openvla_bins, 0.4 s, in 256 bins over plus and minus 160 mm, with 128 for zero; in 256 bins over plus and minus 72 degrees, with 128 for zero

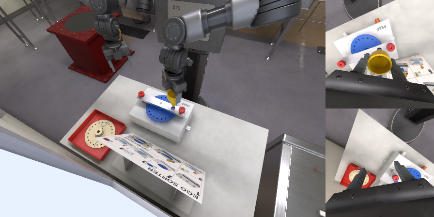R -206 -213 784, 6 54 84, 95 -28 12, 80. L 49 -58 681, 7 54 84, 49 72 -50, 57. Base. Camera 787, -6 -54 -84

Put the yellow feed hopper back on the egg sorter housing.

128 128 128 128 128 128 186 126 134 137 128 128 128 113 128 128 128
